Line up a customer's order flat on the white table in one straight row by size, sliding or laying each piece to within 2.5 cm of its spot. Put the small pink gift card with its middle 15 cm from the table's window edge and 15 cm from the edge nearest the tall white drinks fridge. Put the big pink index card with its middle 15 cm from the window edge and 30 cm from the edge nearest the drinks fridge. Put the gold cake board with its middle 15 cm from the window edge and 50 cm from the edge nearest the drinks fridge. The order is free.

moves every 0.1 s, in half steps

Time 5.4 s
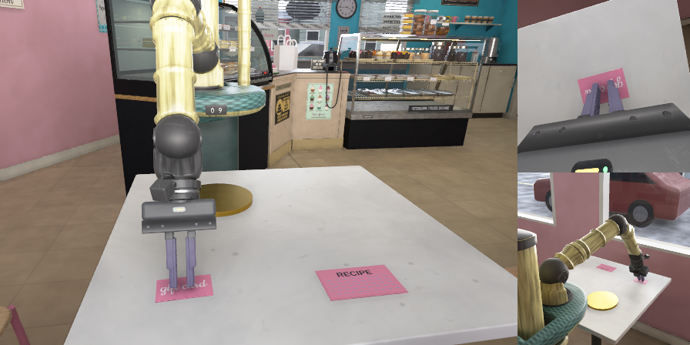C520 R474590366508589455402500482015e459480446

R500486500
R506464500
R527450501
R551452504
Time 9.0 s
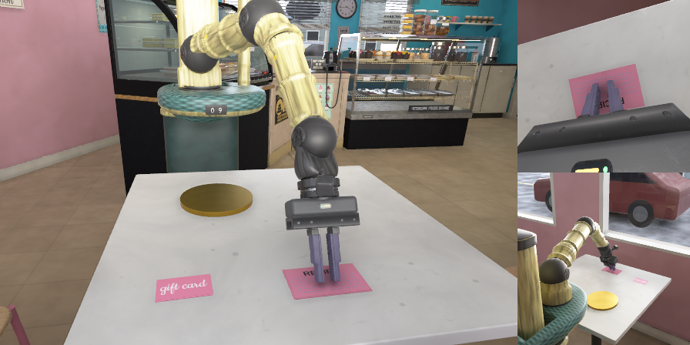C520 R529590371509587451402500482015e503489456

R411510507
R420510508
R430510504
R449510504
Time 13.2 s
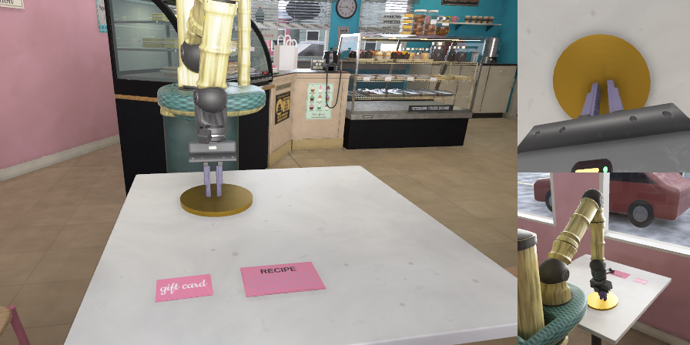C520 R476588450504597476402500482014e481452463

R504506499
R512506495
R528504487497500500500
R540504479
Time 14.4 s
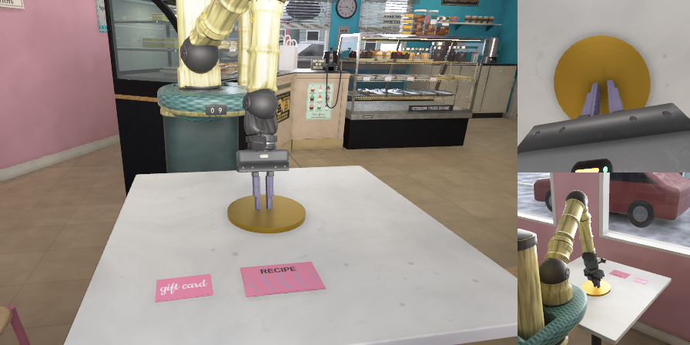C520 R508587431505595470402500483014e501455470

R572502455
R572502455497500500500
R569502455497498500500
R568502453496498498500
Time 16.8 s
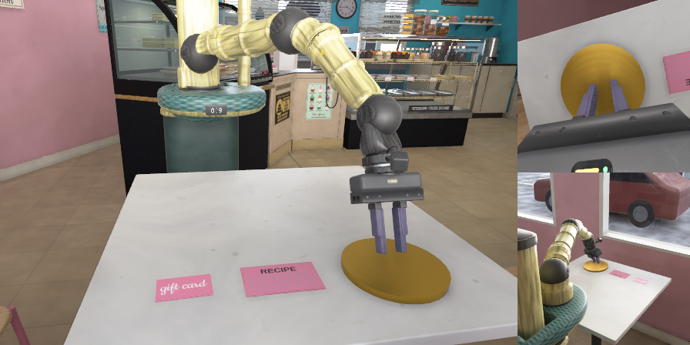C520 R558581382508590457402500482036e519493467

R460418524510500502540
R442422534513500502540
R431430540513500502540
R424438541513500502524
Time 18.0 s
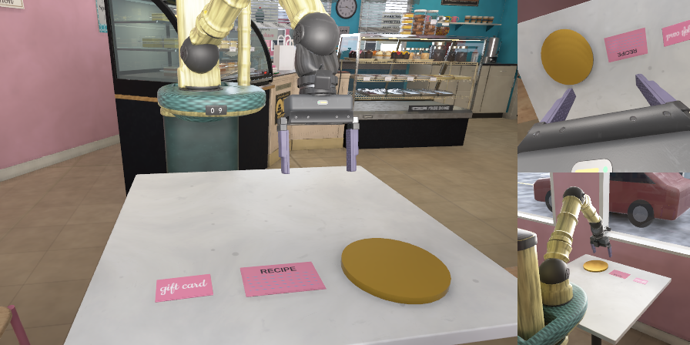C520 R529553398505596471402500482110e501451474

hold
hold
hold
hold
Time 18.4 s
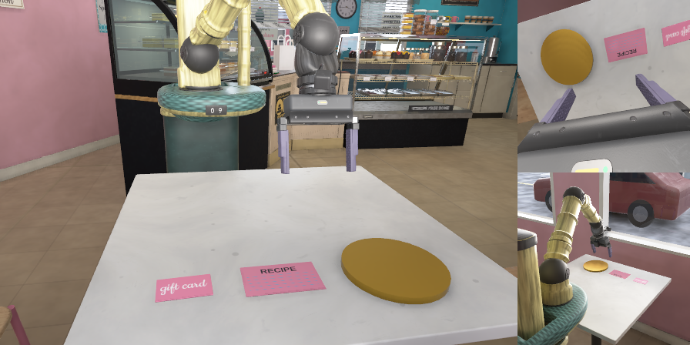C520 R529553398505596471402500482110e501451474

hold
hold
hold
hold
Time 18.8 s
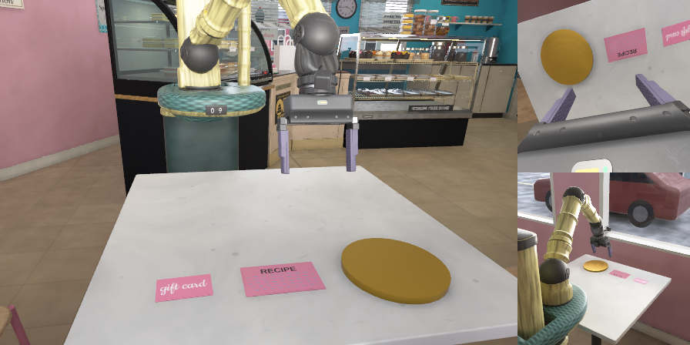C520 R529553398505596471402500482110e501451474

done
